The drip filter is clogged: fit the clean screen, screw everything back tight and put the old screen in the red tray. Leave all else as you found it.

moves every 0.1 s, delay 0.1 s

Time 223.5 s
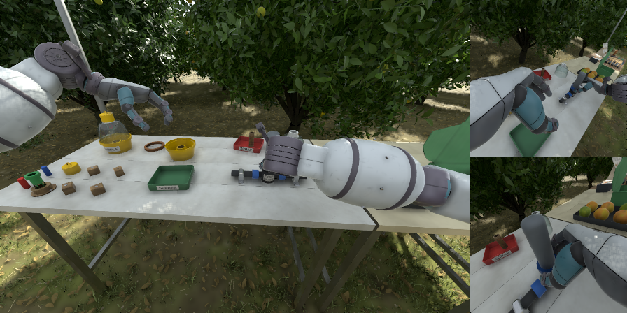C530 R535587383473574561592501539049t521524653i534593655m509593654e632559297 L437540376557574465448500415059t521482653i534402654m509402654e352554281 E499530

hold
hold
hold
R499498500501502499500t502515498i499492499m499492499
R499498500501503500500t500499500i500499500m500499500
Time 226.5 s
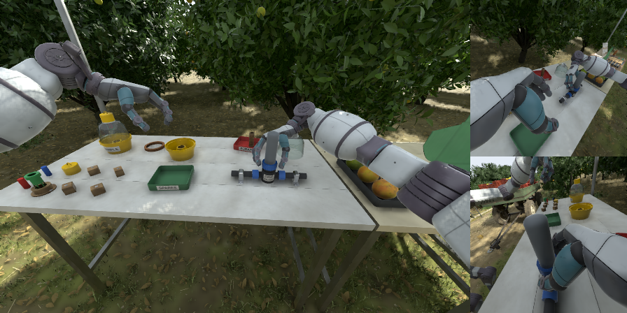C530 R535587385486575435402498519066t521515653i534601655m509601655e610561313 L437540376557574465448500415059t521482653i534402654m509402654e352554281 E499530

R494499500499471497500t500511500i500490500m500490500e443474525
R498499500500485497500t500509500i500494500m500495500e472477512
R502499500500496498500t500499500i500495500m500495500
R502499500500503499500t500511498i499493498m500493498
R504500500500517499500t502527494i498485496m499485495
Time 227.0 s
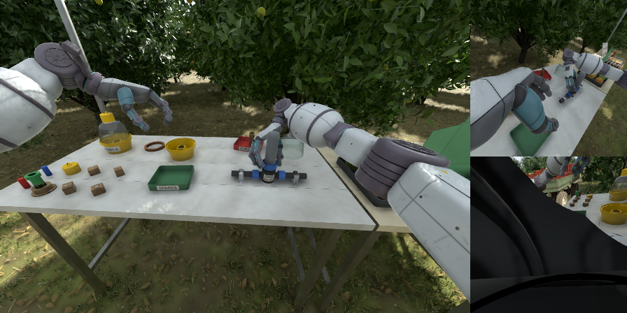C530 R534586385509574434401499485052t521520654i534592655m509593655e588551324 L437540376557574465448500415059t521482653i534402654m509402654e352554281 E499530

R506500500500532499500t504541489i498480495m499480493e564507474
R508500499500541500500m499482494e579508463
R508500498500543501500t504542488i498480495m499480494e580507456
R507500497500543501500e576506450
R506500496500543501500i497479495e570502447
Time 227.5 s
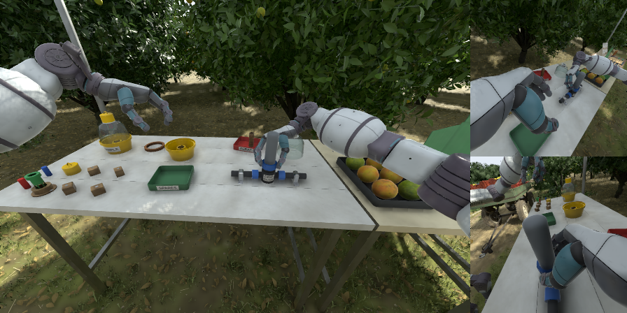C530 R535587385472574439409500542048t521522653i534590654m509592654e615554311 L437540376557574465448500415059t521482653i534402654m509402654e351554281 E499530

R506500495500543501500t504540489e563497446
R505500494500542501500t504538490i497481496m500481494e554490448
R504500494501538501500t504535491i498482496m500482495
R502500494501533501500t504533492m500483495
R502501494500529501500t504531492i498483496
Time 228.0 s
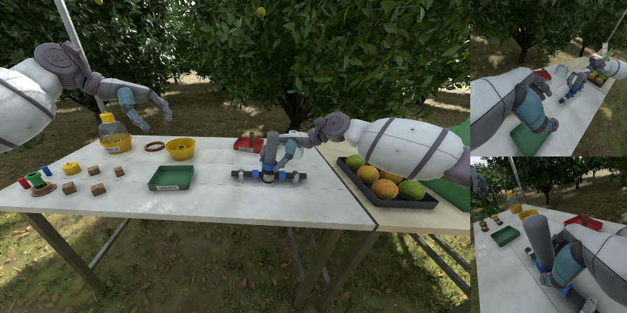C530 R536587385440575472458500591049t521523653i534591655m509592655e644551286 L437540376558574465448500415059t521482653i534402654m509402654e352554281 E499530

R501500495500526501500t503530493i498484496m499484495
R500500495500524500500t503529493
R499500494500523500500t503531492i498483496
R499500494500523500500t503533492i498482496m500482495e506505491
R499500494500525501500t504534491i497481496m500481494e502523495
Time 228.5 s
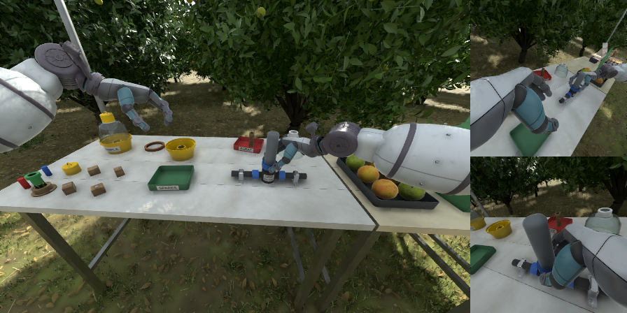C530 R536587384434575501501500600049t521523653i534591655m508592654e652544276 L437540376558574465448500415059t521482653i534402654m509402654e352554281 E499530

R498500494500528501500t504535491i497480496m500480494e498531500
R497500494501531500500i497480495e493525508
R496500494501536500500
R496499494500540501500t504533491m499481494
R495499495501542501500t506532492i497481495e464512543
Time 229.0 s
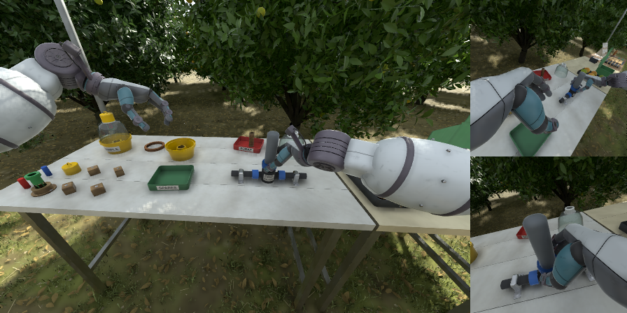C530 R536587383443575535553500585049t520523653i534592655m509593655e650555278 L437540376557574465448500415059t521482653i534402654m509402654e352554281 E499530

R494499495501542500500e452510551
R494499496501543500500e444510554
R494499496501538500500t510531493e446510547
R495500499501523499500t513531493
Rt515532493i497478495
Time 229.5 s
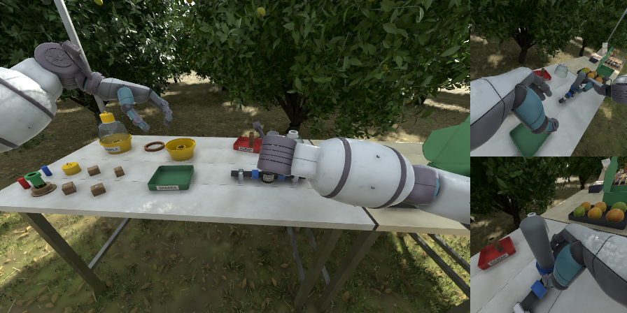C530 R535586382476574563594501535048t513525652i534593655m509592655e629560300 L437540376557574465448500415059t521482653i534402654m509402654e352554281 E499530

Rt516533492m499481493
Rt516534492i497477495
R498500502501503500500t509521497i498486498m499488497
R497500502500504500500t501504500i500498500m500498500
R497500502500504500500t499500500i500501500m500501500
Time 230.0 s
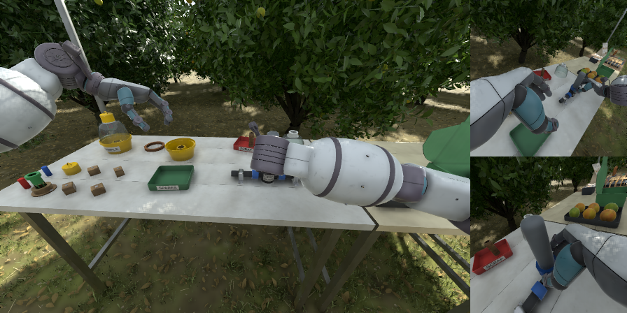C530 R535586382479574563595500531049t515524652i534593655m509592655e625561303 L437540376557574465448500415059t521482653i534402654m509402654e351554281 E499530

R498501502501502500500t500499500
R499500502501499500500i500500499m500500499
R499499501501496500500t500499500i500501500
R501494497500496501500t500496500i500504500m500503500
R504485488t504492500i499507500m500506500
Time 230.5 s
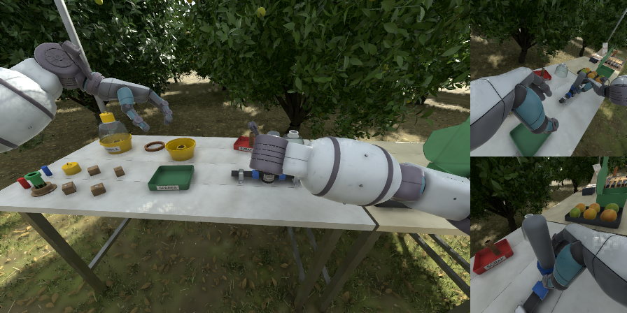C530 R535586383479575563595500533054t514522652i534596655m509595655e625561303 L437540376557574465448500415059t521482653i534402654m509402654e351554281 E499530

R507475480501499500500t505490501i499509500m500510500e512487493
R509471475t505490501i500509500m500510500e514484492
R514468474500497500500t503490501i500509500m500510500e519483486
R519467474499493500500t502493500e527483477
R526463475499489500500e538480465
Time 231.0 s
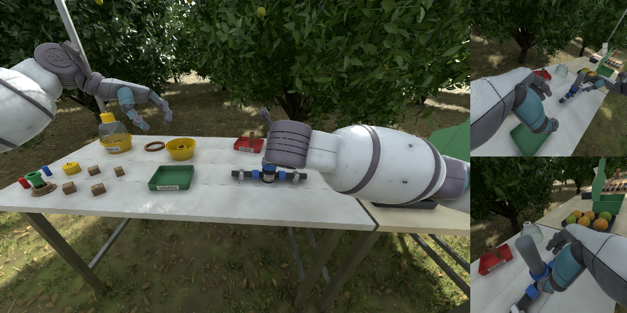C530 R539573371475574563593500537081t520508653i534609655m509609655e632555298 L437540376558574465448500415059t521482653i534402654m509402654e352554281 E499530

R532461477500485500500t501499500e547479451
R536460478500482500500e550481440
R537461479500481500500e548481433
R533466481500483500500
R526472486500487500500
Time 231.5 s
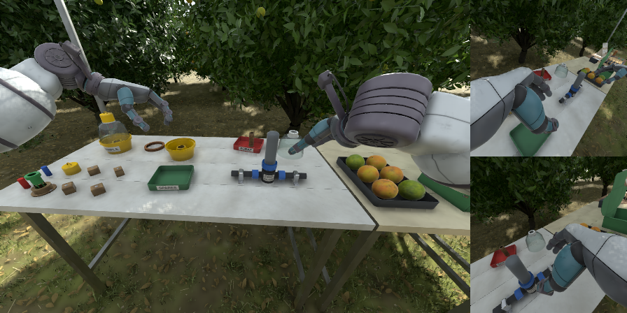C530 R555553359459574553579500561085t521505653i533611655m509611655e654545273 L437540376558574465448500415059t521482653i534402654m509402654e351554281 E499530

R517482491500491500500
hold
R502498500
R500500501
hold
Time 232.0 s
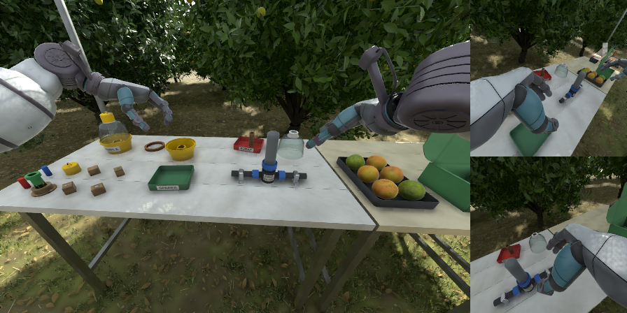C530 R561546356454574548572500569085t521505653i533611655m509611655e662542258 L437540376557574465448500415059t521482653i534402654m509402654e352554281 E499530

hold
hold
hold
hold
hold
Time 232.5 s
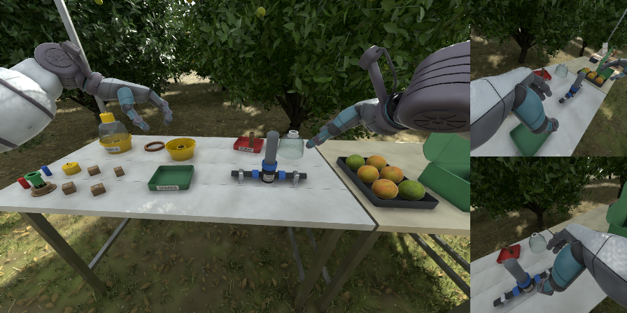C530 R561546356454574549572500569085t521505653i533611655m509611655e662542258 L437540376557574465448500415059t521482653i534402654m509402654e352554281 E499530

hold
hold
hold
hold
hold
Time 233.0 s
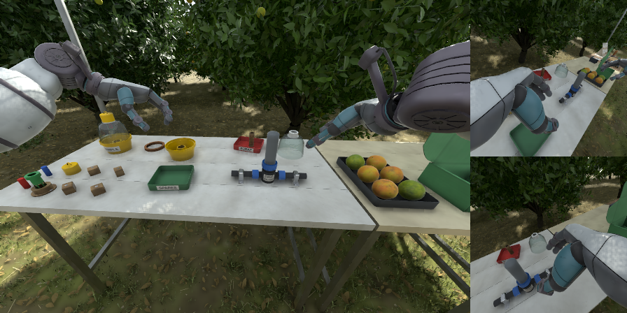C530 R561546356454574549572500569085t521505653i533611655m509611655e662542258 L437540376557574465448500415059t521482653i534402654m509402654e352554281 E499530

done
